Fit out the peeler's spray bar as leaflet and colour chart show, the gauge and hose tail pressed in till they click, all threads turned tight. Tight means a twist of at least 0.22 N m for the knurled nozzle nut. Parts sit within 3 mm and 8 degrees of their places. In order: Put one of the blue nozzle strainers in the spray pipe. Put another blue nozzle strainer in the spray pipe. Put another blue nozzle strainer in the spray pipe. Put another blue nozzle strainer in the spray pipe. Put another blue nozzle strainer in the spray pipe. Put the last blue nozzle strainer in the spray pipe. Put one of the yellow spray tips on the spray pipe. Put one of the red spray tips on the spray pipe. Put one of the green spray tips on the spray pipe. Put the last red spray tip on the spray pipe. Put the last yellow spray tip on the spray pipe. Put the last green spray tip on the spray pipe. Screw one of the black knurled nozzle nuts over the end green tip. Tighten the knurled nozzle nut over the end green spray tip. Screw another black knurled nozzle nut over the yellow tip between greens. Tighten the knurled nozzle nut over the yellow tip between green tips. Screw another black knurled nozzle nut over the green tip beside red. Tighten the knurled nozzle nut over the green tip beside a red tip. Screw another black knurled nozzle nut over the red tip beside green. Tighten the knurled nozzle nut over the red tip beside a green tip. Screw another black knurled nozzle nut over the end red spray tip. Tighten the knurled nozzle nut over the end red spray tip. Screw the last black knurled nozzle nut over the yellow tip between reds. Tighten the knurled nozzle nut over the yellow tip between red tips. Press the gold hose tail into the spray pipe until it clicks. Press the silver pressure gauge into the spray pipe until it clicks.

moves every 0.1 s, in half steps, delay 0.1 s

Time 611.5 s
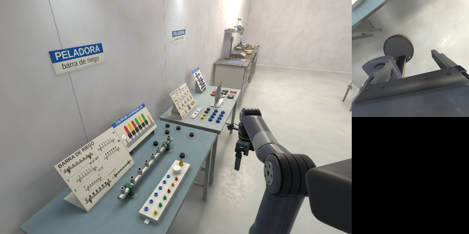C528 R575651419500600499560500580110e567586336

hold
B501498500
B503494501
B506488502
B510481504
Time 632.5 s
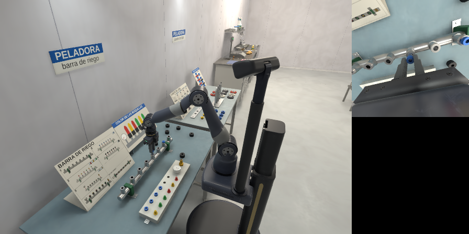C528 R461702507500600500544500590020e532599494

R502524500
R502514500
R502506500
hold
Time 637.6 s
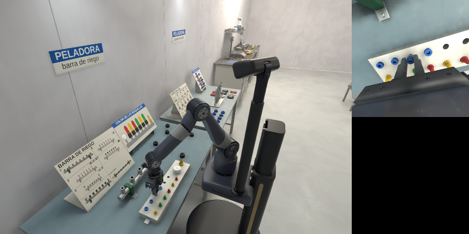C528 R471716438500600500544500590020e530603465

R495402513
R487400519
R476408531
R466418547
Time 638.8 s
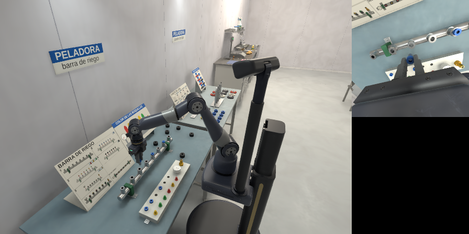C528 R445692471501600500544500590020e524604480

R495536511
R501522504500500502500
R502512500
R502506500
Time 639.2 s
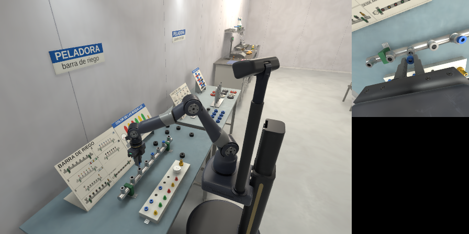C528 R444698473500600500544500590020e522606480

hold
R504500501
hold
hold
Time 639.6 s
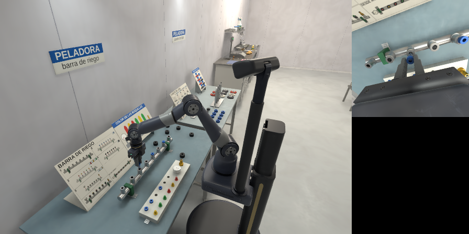C528 R444699473500600500544500590020e521606480

hold
R501512502
R503526503
R503534503
R503532503
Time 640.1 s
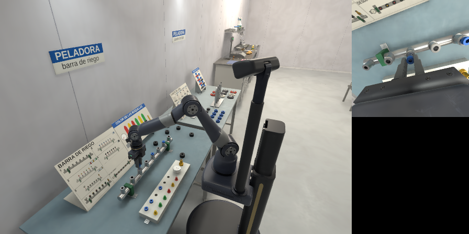C528 R444703473500600500544500590020e520607480

R501524502
R502516500
hold
hold
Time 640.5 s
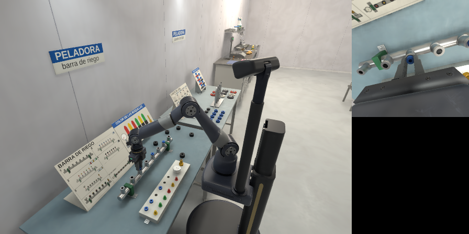C528 R444707473500600500544500590020e518608480

hold
R504500501500500500515
hold
R501498502
hold
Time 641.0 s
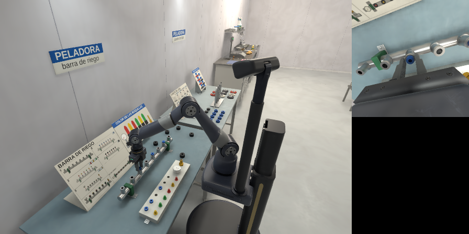C528 R445708473500600500544500590031e518608480

R502488500
R505472497
R509468482
R515480456
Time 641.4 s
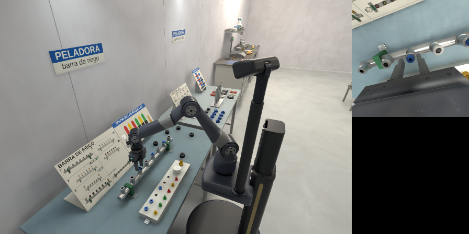C528 R445704472500600500544500590035e520607479

R521496431
R527504410
R532508399
R534510391
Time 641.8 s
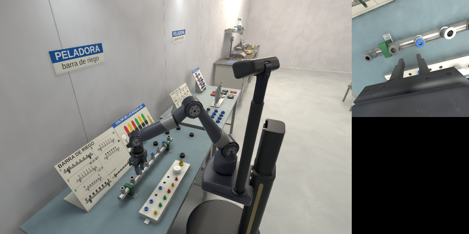C528 R448703459500600500544500590035e522606474

R533510395
R533510395
R532512397
R530518398
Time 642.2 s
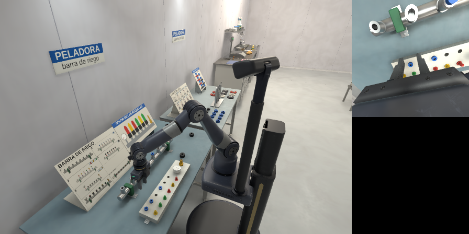C528 R455706435500600501544499590035e524607463

R525530416
R518548447
R511552472
R505540489
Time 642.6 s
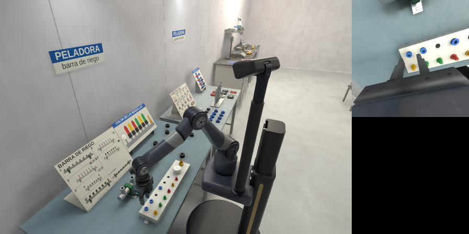C528 R460714417500600501544499590035e522613453

R502524499
R501512502
R501506502
hold
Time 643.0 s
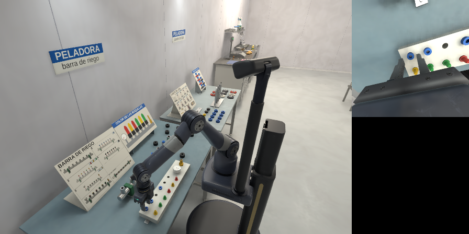C528 R460719416500600501544500590035e521615452

R502500500
hold
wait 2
R501512502
R501522502
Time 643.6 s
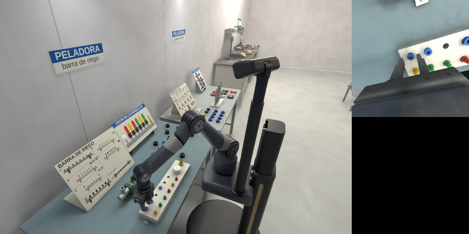C528 R460720416500600500544500590035e521615452

R501522502
R501512502
R501506502
hold
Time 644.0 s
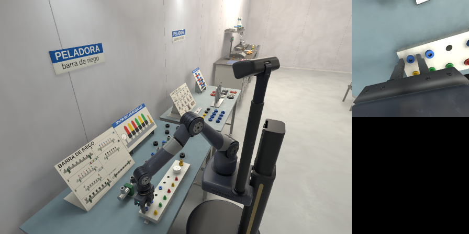C528 R460724416500600500544500590035e520616451

hold
R502498500500500500480
hold
hold
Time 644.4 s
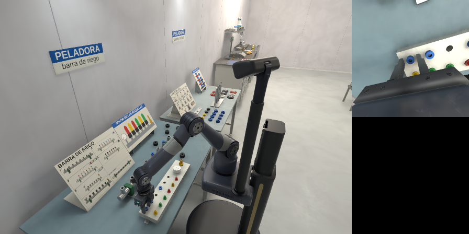C528 R460724416500600500544500590031e520617451

hold
R502496500
R502478500
R501452502500500500494
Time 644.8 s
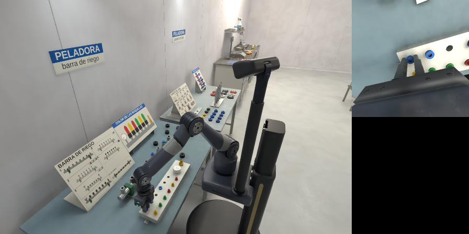C528 R460724416500600501544499590020e520616451

R499424504
R499404506
R493394513
R487398526
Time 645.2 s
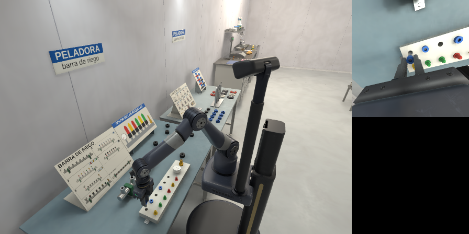C528 R460707417500600500544500590020e526609455

R477402542
R470416554
R458438570
R450458582
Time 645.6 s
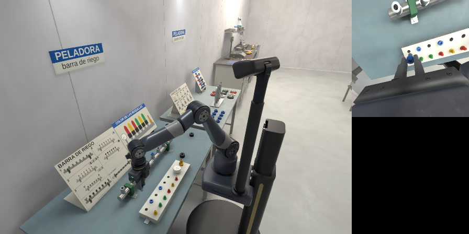C528 R455689425500600500544500590020e528606461

R446480592
R446500592
R449520588
R455534580
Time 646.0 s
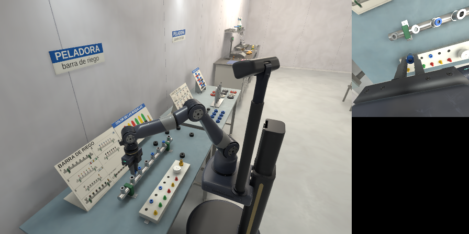C528 R444684443500600500544500590020e522607468

R469548556
R484556531
R495546513
R499528504
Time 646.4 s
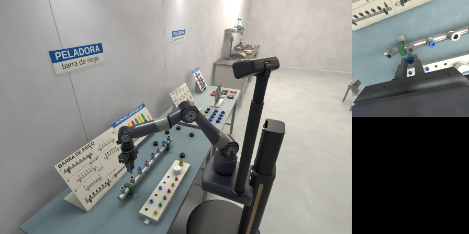C528 R437694455501600500544499590020e516612472

R501514502
R504508501
R504502501
R502500500
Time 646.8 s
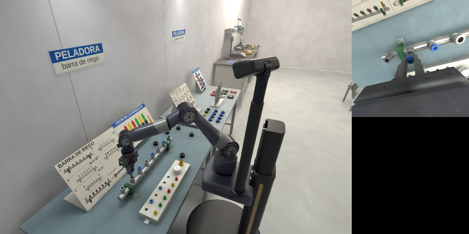C528 R436698456500600500544499590020e515613472

hold
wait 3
R502512500
R504526501
R504534501
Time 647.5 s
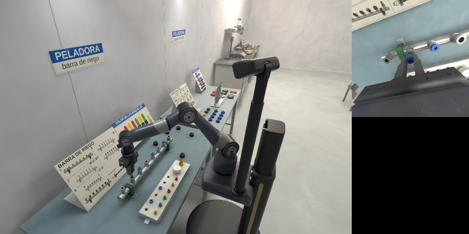C528 R436700456500600500544500590020e514613472

R502530500
R502524500
R502516500
hold
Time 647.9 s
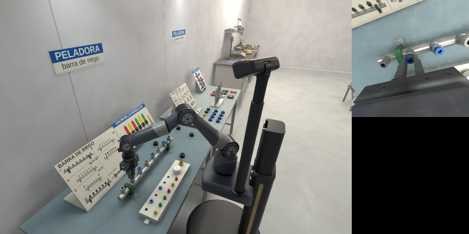C528 R436706456501600500544499590020e512615472

hold
hold
R503498503500500500515
hold
hold
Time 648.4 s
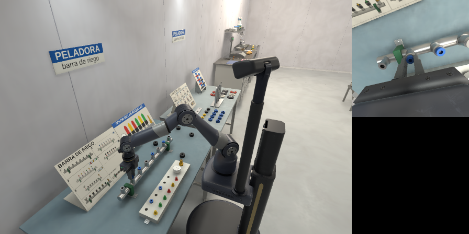C528 R436707456500600500544499590020e512616472

R502498500
hold
hold
R502490500
R504474499
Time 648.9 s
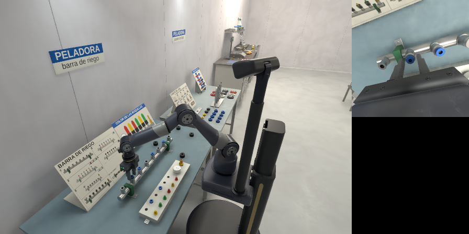C528 R436707456500600500544499590035e512616472

R513470489
R529482476
R545500460
R562512443
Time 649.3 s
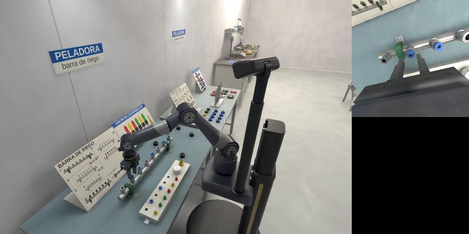C528 R440703452500600500544499590035e517612470

R572520434
R575522430
R575522432
R572524434
